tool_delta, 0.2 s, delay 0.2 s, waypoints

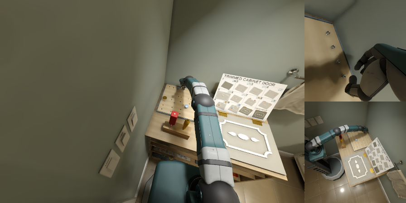R 288 766 786, 23 97 11, -17 -7 98, 8, tips 17 31 106, 18 63 108, 6 43 74. Base. Camera 816, 0 78 62, 100 0 0

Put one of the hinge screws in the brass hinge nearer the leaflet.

R504502521501501502501t500500500i500500500m499500500 B500500500
